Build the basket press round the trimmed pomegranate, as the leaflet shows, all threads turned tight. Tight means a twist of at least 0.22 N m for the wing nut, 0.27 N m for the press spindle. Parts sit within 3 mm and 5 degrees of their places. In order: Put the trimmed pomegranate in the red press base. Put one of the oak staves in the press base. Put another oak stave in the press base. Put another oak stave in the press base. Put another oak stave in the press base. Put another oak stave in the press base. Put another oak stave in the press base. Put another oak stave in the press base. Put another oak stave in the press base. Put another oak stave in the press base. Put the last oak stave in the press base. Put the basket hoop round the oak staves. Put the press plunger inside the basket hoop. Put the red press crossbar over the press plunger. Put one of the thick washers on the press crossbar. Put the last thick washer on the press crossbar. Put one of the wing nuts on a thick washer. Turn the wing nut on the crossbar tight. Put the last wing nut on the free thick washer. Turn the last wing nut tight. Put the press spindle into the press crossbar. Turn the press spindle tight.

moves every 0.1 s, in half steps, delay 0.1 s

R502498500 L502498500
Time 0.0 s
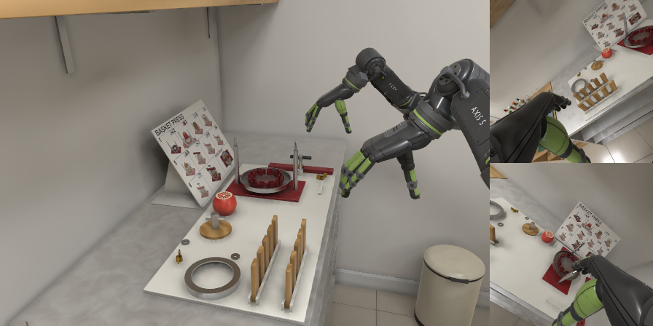C523 R562592530500600501405500530096t515488623i521606624m504606625r487607622l472604602e641587549 L560581406500600500596500471096t515512623i521394624m504394625r487393622l472396602e579555326

B504502503
B513507510
B525513520
B536519528
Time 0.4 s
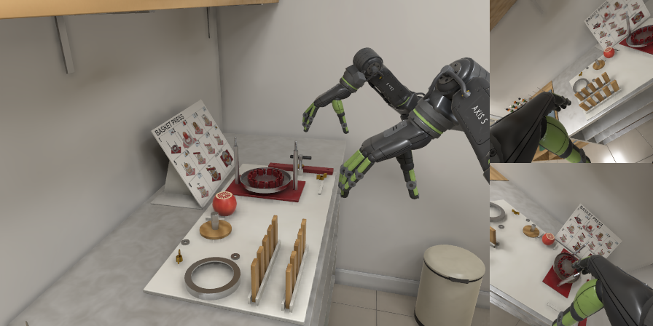C523 R558591528499600500404499528096t515488623i521606624m504606625r487607622l472604602e637587548 L558580404499600500596501473096t515512623i521394624m504394625r487393622l472396602e577555325

B543524534
B547526537
B546526537
B542523533
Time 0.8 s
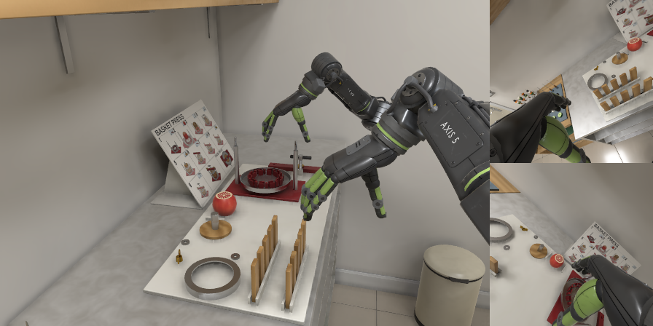C523 R524592510500600501402500518096t515488623i521606624m504606625r487607622l472604602e605587540 L537581387500600500599500483096t515512623i521394624m504394625r487393622l472396602e568556312

B534519527
B524513519
B511506510
R509496504
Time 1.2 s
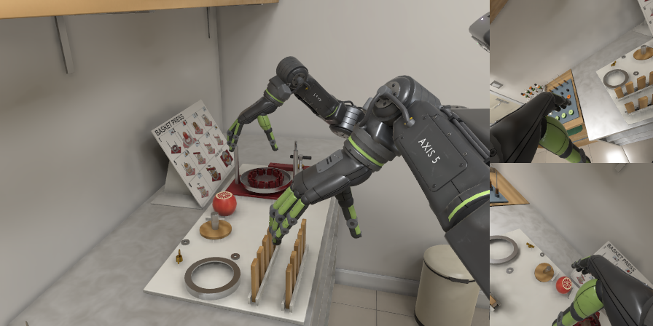C523 R503592495500600501401500510096t515488623i521606624m504606625r487607622l472604602e579587531 L525581374500600501600500490096t515512623i521394624m504394625r487393622l472396602e560555300

hold
hold
hold
hold
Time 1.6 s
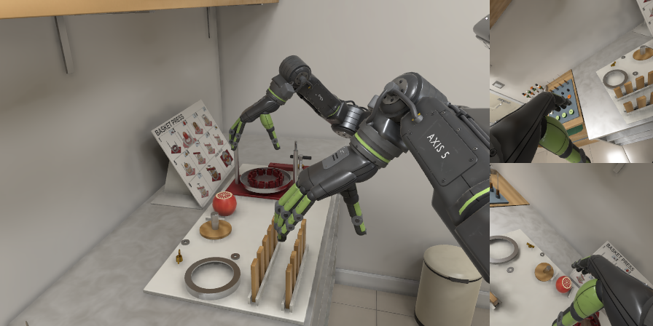C523 R505591497500600500401500510096t515488623i521606624m504606625r487607622l472604602e578587531 L527580376499600500600501490096t515512623i521394624m504394625r487393622l472396602e560555300

hold
L504498497
hold
hold
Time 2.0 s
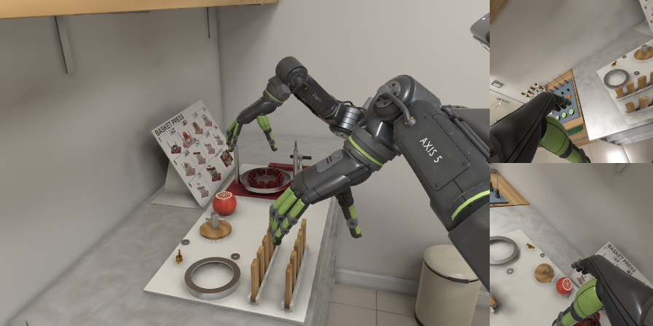C523 R503592496500600501401500510096t515488623i521606624m504606625r487607622l472604602e577587531 L526581375500600500600500490096t515512623i521394624m504394625r487393622l472396602e560555300

hold
hold
Ri501500500r500487501l500497502
Ri502500500m501500500r500460494l502476507
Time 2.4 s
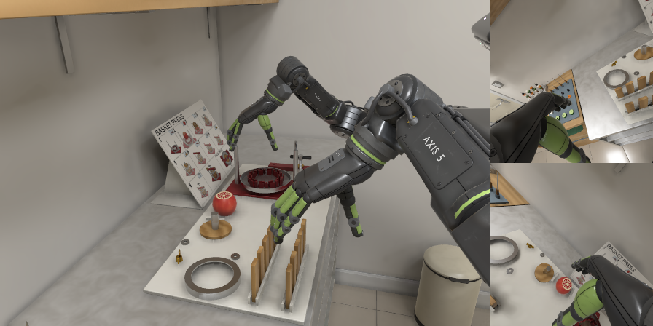C523 R504591496500600501401500510096t515488623i521606624m504606625r487606622l472604602e577587531 L526581375500600500600500490096t515512623i521394624m504394625r487393622l472396602e560555300

Ri502500500m502500500r502440468l506444494
Rm502500500r503451451l507440465
Rr503478455l504465454
Rl501493468
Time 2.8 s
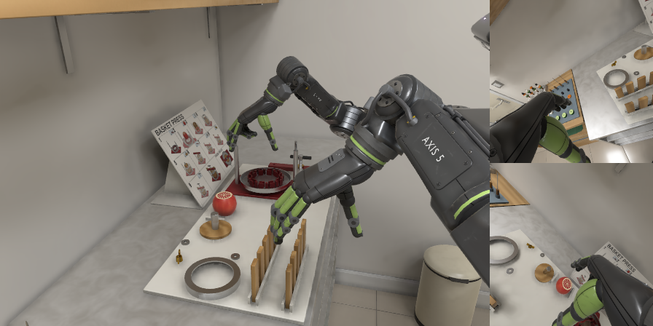C523 R504591496500600501401500510096t515488623i523606624m506606625r490541581l479539583e577587531 L526581375500600500600500490096t515512623i521394624m504394625r487393622l472396602e560555300

Rl500501487
Rr500500498
R508492509r500500499l501500498
R516482521
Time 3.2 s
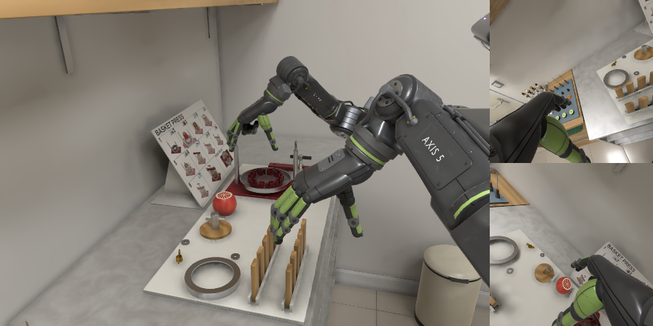C523 R504591496500600501401500510096t515488623i523606624m506606625r490540567l479538561e577587531 L526581375500600500600500490096t515512623i521394624m504394625r487393622l472396602e560555300

R529466541l500501499
R540452559e545466532
R538454558l500500499e547464531
R529466541e533478520
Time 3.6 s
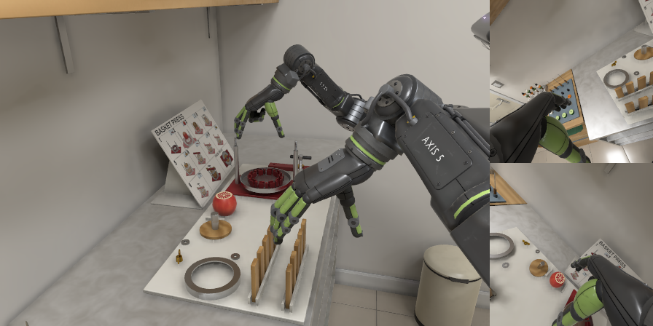C523 R510584506500600501401500511096t515488623i523606624m506606625r490540567l479539560e583583535 L526581375500600500600500490096t515512623i521394624m504394625r487393622l472396602e560555300

R516482521e514494507
hold
hold
hold
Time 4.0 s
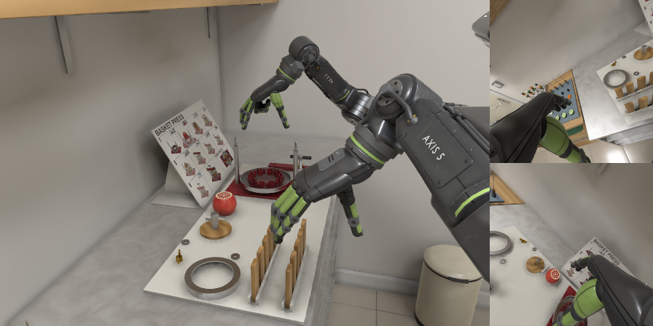C523 R513581510500600500401500510096t515488623i523606624m506606625r490540566l479539559e588580538 L526581375500600500600500490096t515512623i521394624m504394625r487393622l472396602e560555300

hold
hold
R504496499
R504494497
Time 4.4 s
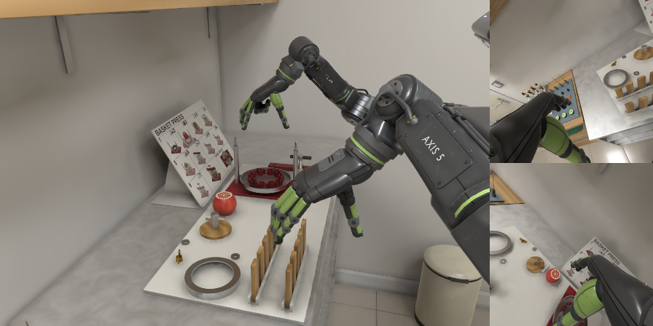C523 R513581510500600500401500510096t515488623i523606624m506606625r490540566l479539559e588580538 L526581375500600500600500490096t515512623i521394624m504394625r487393622l472396602e560555300

hold
hold
R504498499
hold
hold
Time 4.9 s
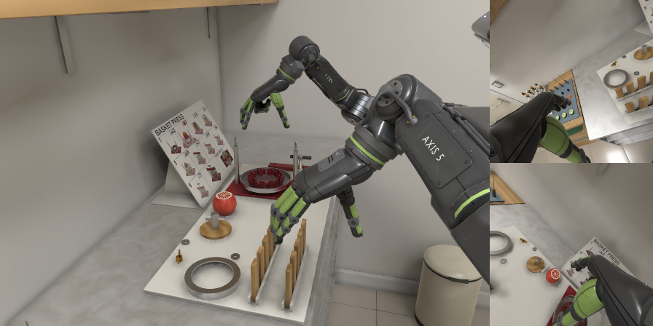C523 R513580510500600501401500510096t515488623i523606624m506606625r490540566l479539559e588580538 L526581375500600500600500490096t515512623i521394624m504394625r487393622l472396602e560555300

R501498496498500500500
R498500490494500499500
R496502482490498500500
R497502474484498501500e505498503
R495502464478500500500e507496505
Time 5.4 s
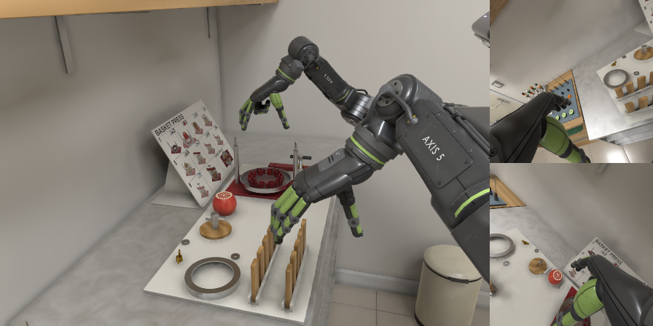C523 R512581508500600496401500510096t515488623i523606624m506606625r490540566l479539559e587580537 L526581375500600500600500490096t515512623i521394624m504394625r487393622l472396602e560555300

R494502458471500500500e502498502
R492500451465500499500e500500500
R493500446456502496500e509498504
R494496440450506494500e509500504
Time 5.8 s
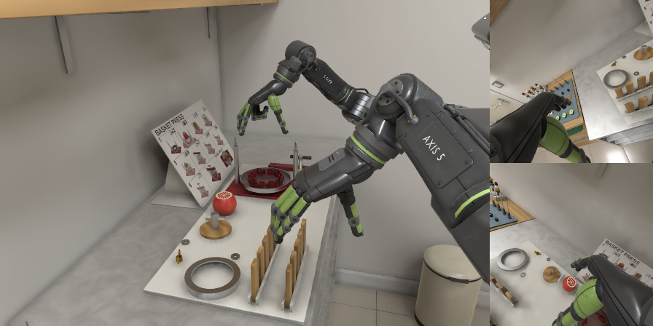C523 R510582499500597476400503509096t515488623i523606624m506606625r490540566l479539559e588580538 L526581375500600500600500490096t515512623i521394624m504394625r487393622l472396602e560555300

R495488436445508491500e509498504
R495482434438510486500e509500504
R494472438431514483500e509500504
R491464443426516478500e509500504
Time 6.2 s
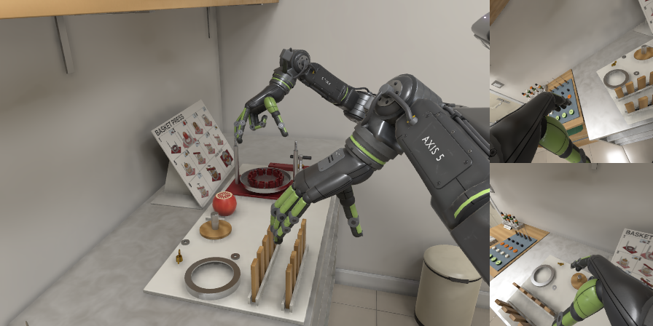C523 R509579484504579438402514512096t515488623i523606624m506606625r490540566l479539559e590579539 L526581375500600500600500490096t515512623i521394624m504394625r487393622l472396602e560555300

R488454451419520473500e509498504
R481446465414524468500e509498504
R474440483411528461500e509498504
R464438501407530455500e509496504
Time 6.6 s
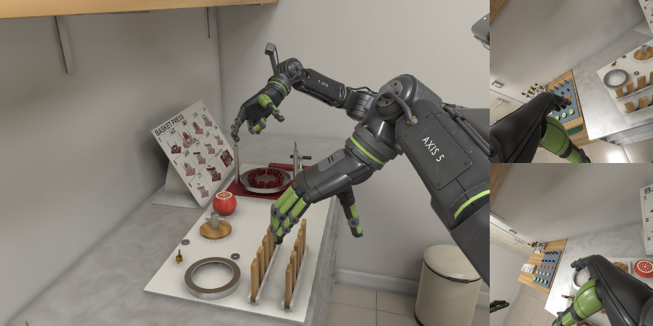C523 R505568472502529404409539510096t515488623i523606624m506606625r490540566l479539559e592579540 L526581375500600500600500490096t515512623i521394624m504394625r487393622l472396602e560555300

R454440524403534452500e513500505
R445448550400536447500e513500505
R436462576395538442500e513498505
R431478593393540442500e511502504
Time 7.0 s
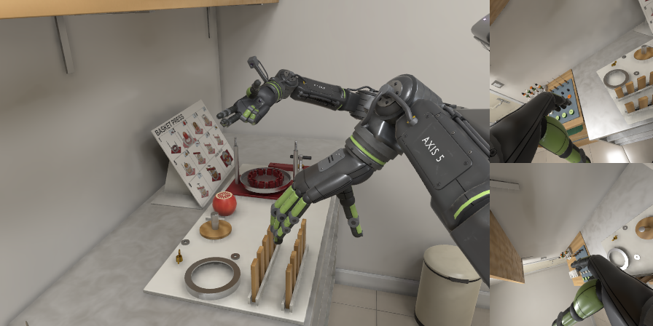C523 R494553478476462411429570489096t515488623i523606624m506606625r490540566l479539559e594578541 L526581375500600500600500490096t515512623i521394624m504394625r487393622l472396602e560556300

R438486596391540444500e509496504
R454480575392532448500
R473474540393524452500
R483484518395520454500
